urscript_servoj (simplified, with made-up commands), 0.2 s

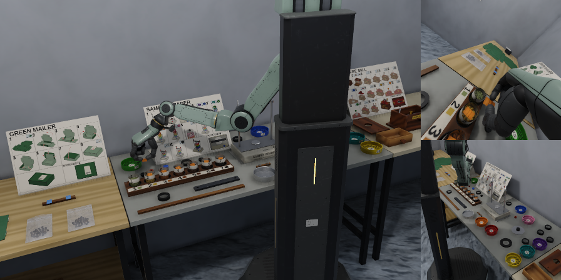R joints -72 29 73 27 -67 -39, 191 675 118, -4 10 -99, -31 94 11, 4, tips 22 38 129, 24 70 131, 8 52 87, -13 49 77. Torso joints 667. Base. Camera -1434 398 957, 91 -2 -42, -5 -100 -6
servoj([-1.2536, 0.4986, 1.2703, 0.4662, -1.1653, -0.6879])
rq_move(247)
set_thumb([0.022, 0.038, 0.129])
set_index([0.024, 0.070, 0.131])
set_middle([0.008, 0.052, 0.087])
set_ring([-0.013, 0.049, 0.077])
set_torso([0.667])
set_base([0.000, 0.000, 0.0000])

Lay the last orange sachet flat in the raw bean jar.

servoj([-1.2990, 0.5554, 1.0806, 0.5086, -1.0163, -0.7572])
rq_move(250)
set_thumb([0.022, 0.040, 0.128])
set_index([0.024, 0.068, 0.130])
set_base([0.000, 0.000, -0.0001])
